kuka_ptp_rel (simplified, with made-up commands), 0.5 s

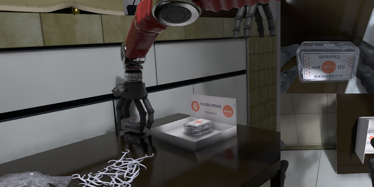R joints 131 15 -83 101 107 -98 -2, 511 13 295, 0 0 -100, 0 100 0, 126, tips 18 -74 147, 18 74 147, -18 74 147, -18 -74 147. L joints -63 146 64 57 -78 65 32, 761 338 29, 8 2 -100, 98 17 9, 82, tips 18 50 147, 18 -48 147, -18 -48 147, -18 49 147. Torso joints 86. Camera 61 794 260, 81 -57 -15, -58 -81 -8

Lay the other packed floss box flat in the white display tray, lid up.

R: PTP_REL {A1 0.07, A2 -0.01, A3 0.04, A4 -0.05, A5 0.04, A6 -0.05, A7 -0.02}
L: PTP_REL {A1 8.54, A2 -9.61, A3 -2.01, A4 22.46, A5 -4.74, A6 1.44, A7 9.80}
L: GRIP(66.9)
